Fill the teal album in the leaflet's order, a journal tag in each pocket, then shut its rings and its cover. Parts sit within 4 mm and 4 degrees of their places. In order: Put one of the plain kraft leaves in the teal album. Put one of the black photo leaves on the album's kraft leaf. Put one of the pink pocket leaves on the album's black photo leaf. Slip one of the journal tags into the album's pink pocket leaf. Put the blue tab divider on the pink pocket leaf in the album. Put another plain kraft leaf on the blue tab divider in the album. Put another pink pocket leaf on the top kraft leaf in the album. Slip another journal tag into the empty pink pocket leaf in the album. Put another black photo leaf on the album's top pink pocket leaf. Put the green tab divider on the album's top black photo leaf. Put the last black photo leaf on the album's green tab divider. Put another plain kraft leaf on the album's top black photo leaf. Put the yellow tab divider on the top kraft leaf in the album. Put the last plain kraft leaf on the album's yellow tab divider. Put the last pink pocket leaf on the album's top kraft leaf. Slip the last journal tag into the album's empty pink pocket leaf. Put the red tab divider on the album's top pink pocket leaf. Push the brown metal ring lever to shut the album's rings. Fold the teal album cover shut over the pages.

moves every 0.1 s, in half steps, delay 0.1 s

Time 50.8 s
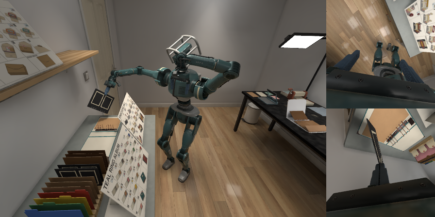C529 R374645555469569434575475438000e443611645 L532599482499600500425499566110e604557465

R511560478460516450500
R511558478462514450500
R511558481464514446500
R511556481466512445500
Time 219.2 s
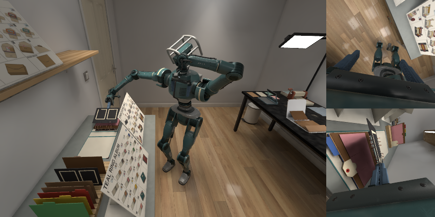C529 R378675545505536407502407464000e434615622 L532599473499600500425499566110e605557456

R500518496
R499518497
R499518497
R500522500
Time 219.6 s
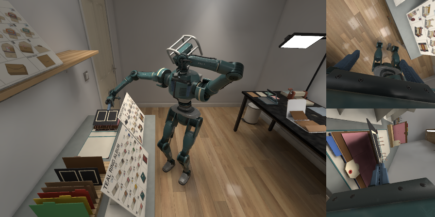C529 R378679544505537407502407464000e433616619 L532599473499600500425499566110e605557456

R500522500
R500518500
R500512500
hold
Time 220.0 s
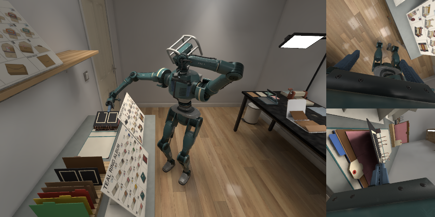C529 R378683544505536407502407464000e432618617 L532599473499600500425499566110e605557456

hold
hold
R500500500500500500512
hold
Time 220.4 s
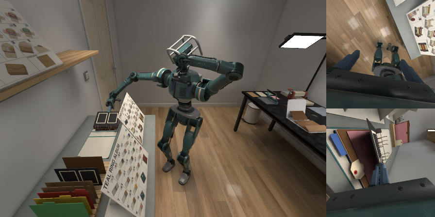C529 R378684544505537407502407463003e432618617 L532599473499600500425499566110e605557456

hold
hold
R500504500
R499512502504500500500
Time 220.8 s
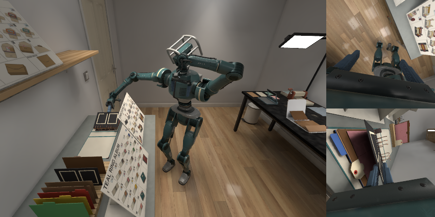C529 R378684544505537407502407463012e432619617 L532599473499600500425499566110e605557456

R499522506509500500500
R499534511512500500500
R499536518512500500500
R500528530509500500500
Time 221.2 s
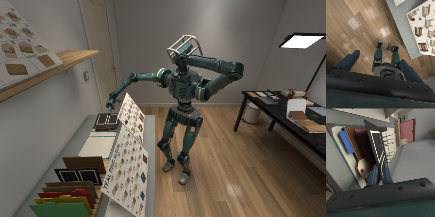C529 R378690547505544410502410457012e432620616 L532599473499600500425499566110e605557456

R499508536506500501500
R499488540
R500464534
R501442523
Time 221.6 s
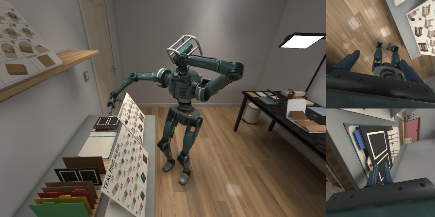C529 R378688554504546411503411454012e433618620 L532599473499600500425499566110e605557456

R499428518503496506500
R500426521508490518500
R502434526513482530500
R502444533519472540500
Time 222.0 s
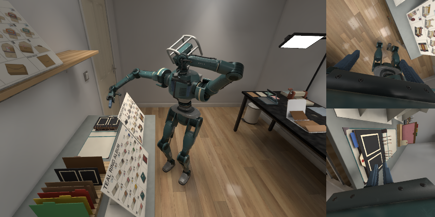C529 R378673559504552414517415450012e439612631 L532599473499600500425499566110e605557456

R501450539523466546500
R501452544526464548500
R500452546527460547500
R500452546526458544500
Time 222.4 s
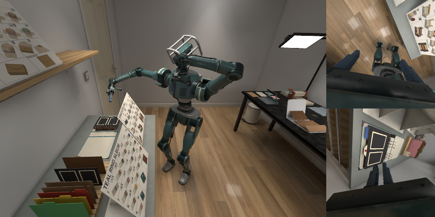C529 R378662568504568427558439446012e444611638 L533599473499600500425499566110e605557456

R500452546524456543500
R500452546525454541500
R503452545526452537500
R501452544525450534500
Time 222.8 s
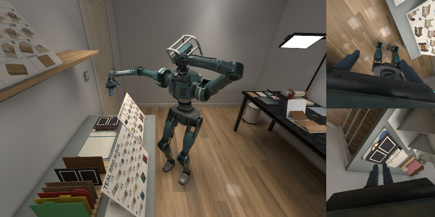C529 R378651578503581442588470463012e446610640 L532599473499600500425499566110e605557456

R501452544526448532500
R500452541525450530500
R501462535520458522500
R500474525515470515500
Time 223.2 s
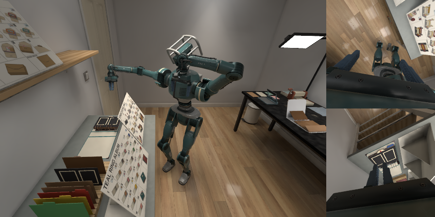C529 R378641587501591458600495494012e445609639 L532599473499600500425499566110e605557456

R500486513510482508500
R500494504
R500498500500498500500
hold
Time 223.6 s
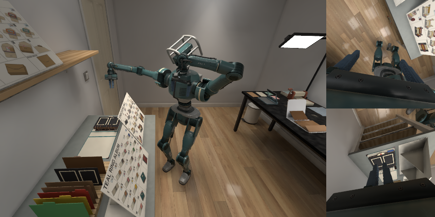C529 R378639589501592462600499502012e445609638 L532599473499600500425499566110e605557456

hold
B503502503
B510507512
B521514526
B531522539
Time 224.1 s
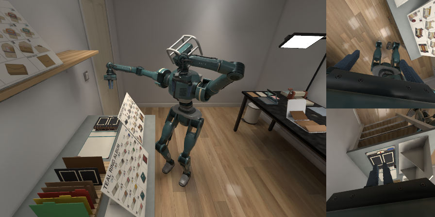C529 R377639578503592461600499505012e441609629 L535598468499600499422500563110e608557453

B539529548
B545533555
B548535560
B548536561
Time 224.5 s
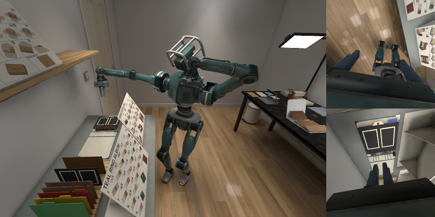C529 R374639525509592463598499522012e430609586 L548598442499600500413500549110e623557440

B545534557
B542531553
B535526544
B526519533
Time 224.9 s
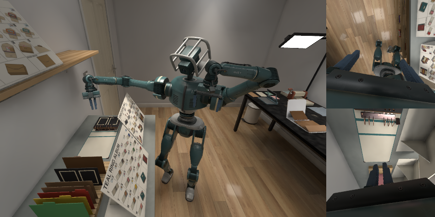C529 R381639474515593465593499537012e425609544 L566599420499600500406499535110e640557430

B515511519
B507504509
B509502510
B521504521
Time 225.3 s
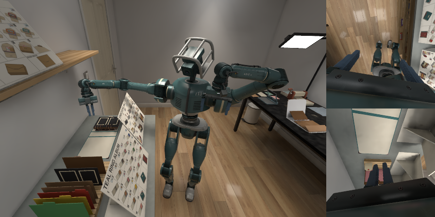C529 R383639462516592465591499541012e425609532 L571598415499600499405499531110e644557428

B535508535
B547511548
B555513555
B560515560
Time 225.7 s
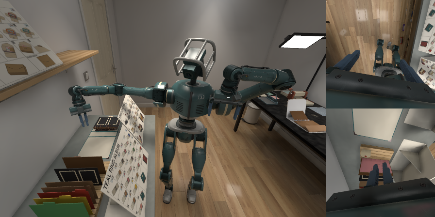C529 R389639420521592468585499552012e421609496 L581599398499600499402500518110e652557421

B560516562
B558516561
B553514555
B545511546
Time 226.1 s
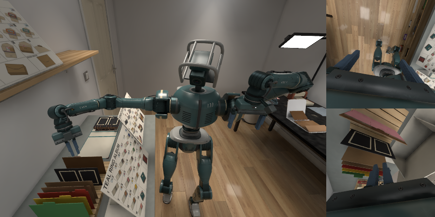C529 R406639364526592472574499567012e423609445 L598599378499600500400499500110e664557413

B533507534
B521504522
hold
hold
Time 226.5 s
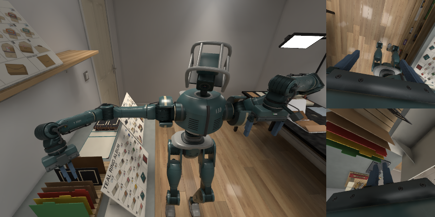C529 R415640343528593475569499572012e427609425 L606599370499600500400499493110e669557411

hold
hold
hold
hold
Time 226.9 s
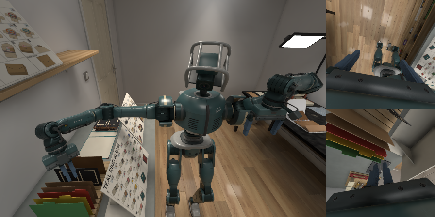C529 R414639345528592474570499572012e427609426 L605599371499600499400499493110e669557411

hold
hold
hold
E497500
E480500
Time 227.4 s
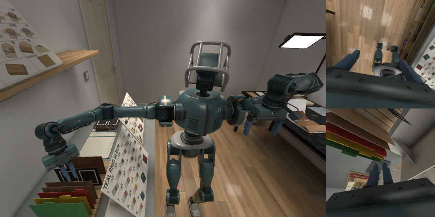C529 R415639344528592474570499572012e427609426 L605599371500600499400499493110e669557411

E450500
E415500
E387501
E371501
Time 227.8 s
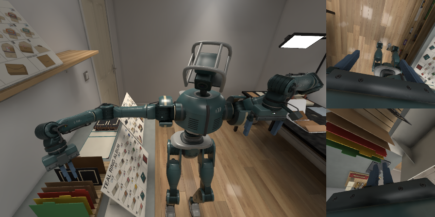C529 R415639344528592474570499572012e427609426 L605599371500600499400499493110e669557411

E371501
E387501
E418500
hold
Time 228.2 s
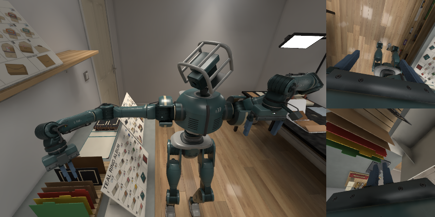C529 R415639344528592474570499572012e427609426 L605599371500600499400499493110e669557411

hold
hold
hold
hold
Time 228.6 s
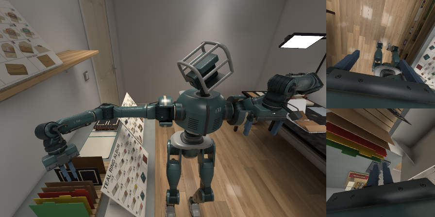C529 R415639344528592474570499572012e427609426 L605599371500600499400499493110e669557411

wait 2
R500500500500492504500
R499502502502480512500
R498504504505464519500
R497504503506452527500
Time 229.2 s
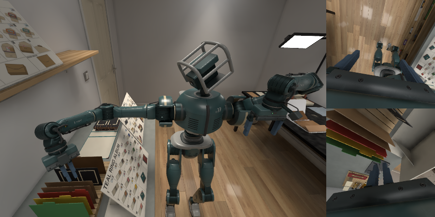C529 R414640345525594477562502579012e427609424 L605599371500600499400499493110e669557411

R497502503507444529500
R498502504510440528500
R497504503510440526500
R497504503511444524500
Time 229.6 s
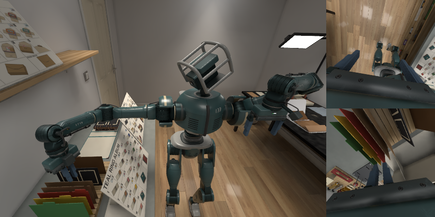C529 R414640345511599491523506597012e427607420 L605599371500600499400499493110e669557411

R497502503510458517500
R499500502506474511500
R499500502502486505500
hold
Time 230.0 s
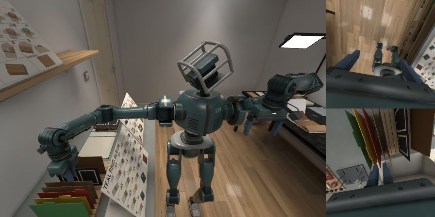C529 R413641346500600498495502600012e428607418 L605599371500600499400499493110e669557411

hold
hold
R491508490
R481516479
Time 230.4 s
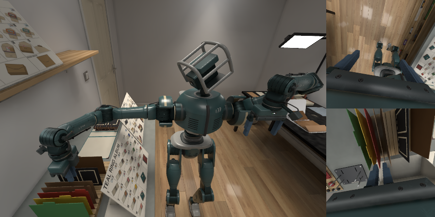C529 R413641345500600498494502600012e428607417 L606599371499600499400499493110e669557411

R468530464
R458542451500502500500
R456548446
R459548449502500501500
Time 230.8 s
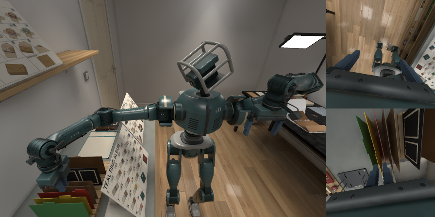C529 R405649336501600499495501600012e431606406 L605599371500600499400499493110e669557411

R471548461
R483546475
R491540490
R497532497
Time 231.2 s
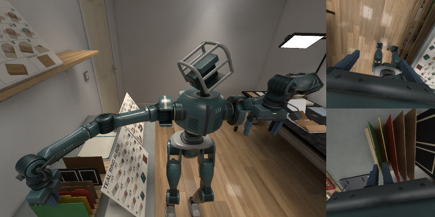C529 R400659330501600500495500600012e434608397 L605599371500600499400499493110e669557411

R500522500
R500514500
hold
R500502500
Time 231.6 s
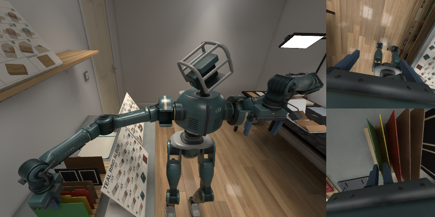C529 R400662330500600499495501600012e434609397 L605599371499600499400499493110e669557411

hold
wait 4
R497500501
hold
R500500500
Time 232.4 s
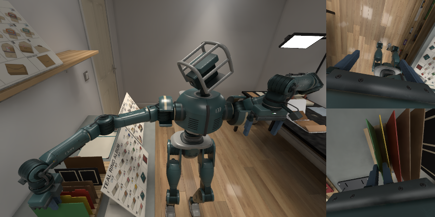C529 R400662330500600499495501600012e434609397 L605599371500600499400499493110e669557411

hold
hold
R500500500500500500488
hold
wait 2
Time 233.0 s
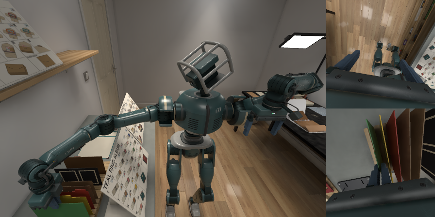C529 R400662330500600499495501600001e434609397 L605599371500600499400499493110e669557411

R499496502
R499490502
R499476502
R497460501501500503500e500480500 Le500500500
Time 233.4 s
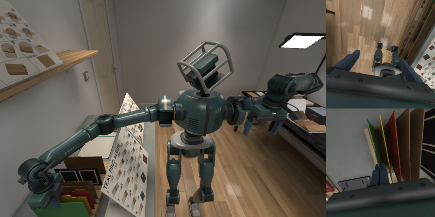C529 R400661330500600499494501600001e434609397 L605599371500600499400499493110e669557411

R492442499500502511500
R483426499499502522500
R472412499498500534500
R466400498498500545500
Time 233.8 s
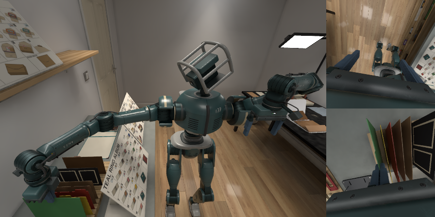C529 R397647330489599499495501600001e434603399 L605599371500600499400499493110e669557411

R460392496497500551500
R460390496499500552500
R460390496499500552500
R460390496498500554500
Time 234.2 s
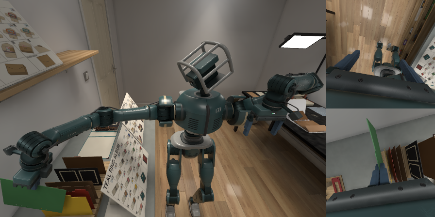C529 R389624329453588497495501600001e434598400 L605599371500600499400500493110e669557411

R465392496495502550500
R471396496493502545500
R491420492486506531500
R518456484474510510500
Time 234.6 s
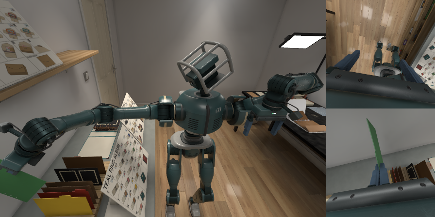C529 R382601329426567495496504600001e435595400 L605599371500600499400499493110e669557411

R547490477461514490500
R566516474453518473500
R577530474452520466500
R579532473452522460500e493508510
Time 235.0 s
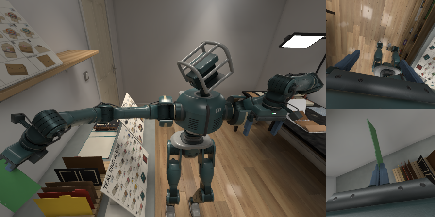C529 R393600324432571482510533594001e434596401 L605599371500600499400499493110e669557411

R577530473455524458500e494506513
R577528473457524457500
R566524479466518463500
R546516485477512473500
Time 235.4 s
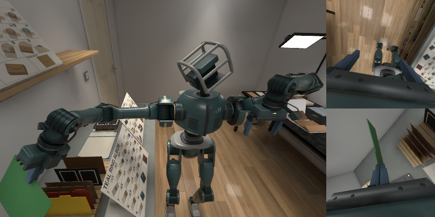C529 R410606318451581467538554575001e433598403 L606599371499600499400499493110e669557411

R526510490486508483500
hold
hold
hold
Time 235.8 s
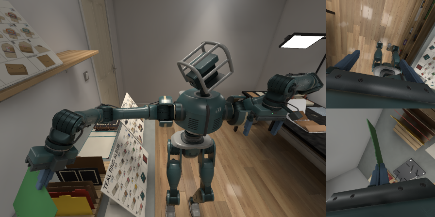C529 R415608316458582462547556569001e432599404 L605599371500600499400499493110e669557411

B498500497
B492499490
B485499480
B476499469
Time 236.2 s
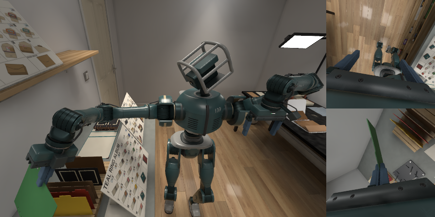C529 R411608323457582463549556567001e431599411 L603599373499600500400499496110e667557411

B469498458
R501498503 B461498448
B456498441
B451499435
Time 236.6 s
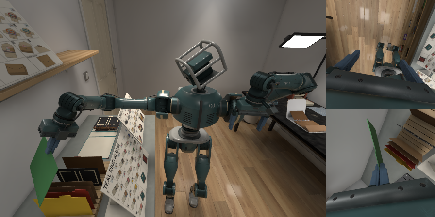C529 R393608363452582470558556559001e425599446 L590599383500600500401500511110e659557411

B446499429
B443499424
B441499421
B440499419
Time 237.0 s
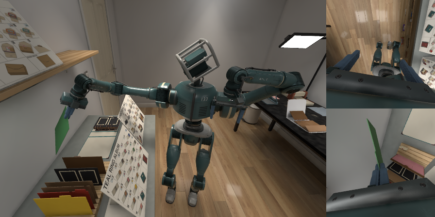C529 R377608427447582481570556545001e428599500 L574599403500600500406500533110e648557414

B441499421
B442499422
B445499426
B449499431
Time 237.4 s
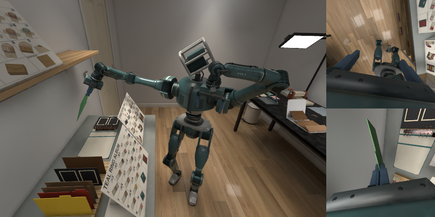C529 R377608496444582494578556527001e443599555 L563598426499600500416500554110e637557420

B454499438
B459498445
B465498453
B472498462
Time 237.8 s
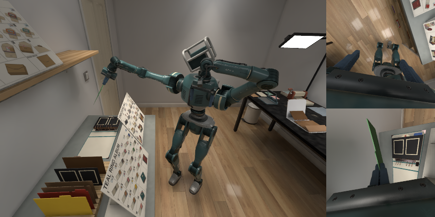C529 R387608544443582503582556514001e462599592 L558598444499600500426500567110e630557425

B481499474
B489499485
hold
B500496499
